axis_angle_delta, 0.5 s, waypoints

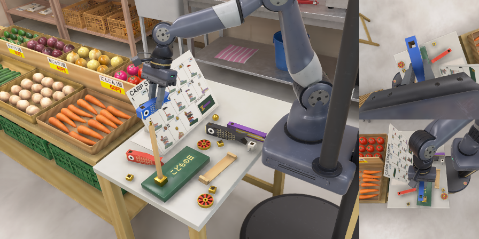R 442 361 333, 3 37 -93, 100 -8 0, 23. Base. Camera -237 1032 948, 53 -61 -59, -79 -60 -10

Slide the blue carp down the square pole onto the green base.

position: -2.2 0.1 -1.5; rotation: 1.00 -0.05 0.01 0.2; gripper: 0.0
base: 0.0 0.0 0.0
